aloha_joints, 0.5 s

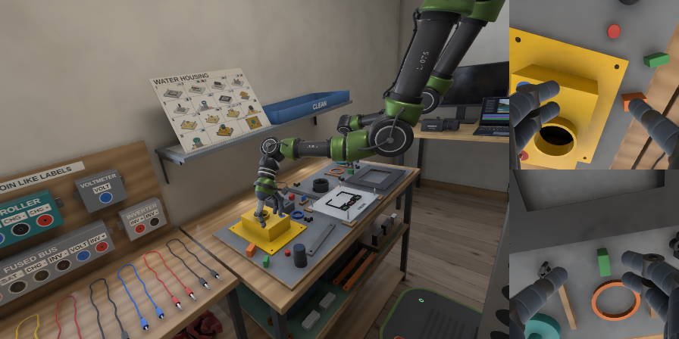R joints -4 17 62 -38 -87 -77, 549 -252 81, -1 2 -100, 8 100 2, 53, tips 0 -35 145, 12 35 146, -12 35 146. L joints 22 10 80 -39 -82 -99, 484 459 131, 0 0 -100, -17 98 0, 68, tips 0 43 145, 12 -42 147, -12 -42 147. Torso joints 815. Base. Camera -70 932 586, 74 -58 -35, -66 -74 -16
[0.387, 0.179, 1.390, -0.687, -1.434, -1.732, 0.54, 0.000, 0.043, 0.145, 0.012, -0.042, 0.147, -0.012, -0.042, 0.147, -0.072, 0.295, 1.084, -0.667, -1.516, -1.338, 0.42, 0.000, -0.035, 0.145, 0.012, 0.035, 0.146, -0.012, 0.035, 0.146, 0.815, 0.000, 0.000, 0.000]

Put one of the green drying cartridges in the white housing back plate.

[0.387, 0.178, 1.391, -0.686, -1.433, -1.732, 0.54, 0.000, 0.044, 0.145, 0.012, -0.042, 0.147, -0.012, -0.042, 0.147, -0.088, 0.340, 0.990, -0.664, -1.464, -1.312, 0.42, 0.000, -0.036, 0.145, 0.012, 0.035, 0.146, -0.012, 0.035, 0.146, 0.815, 0.000, 0.000, 0.000]
